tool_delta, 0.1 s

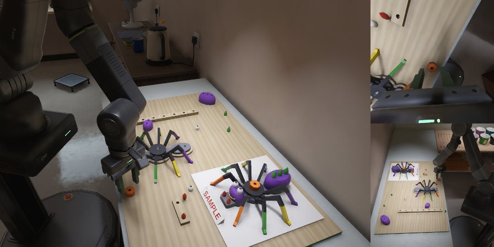R -149 544 468, 0 100 0, -66 0 -75, 41. Base. Camera 1399, 1 57 82, 100 -2 0

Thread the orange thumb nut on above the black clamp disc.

R501498516500500497500 B500500500
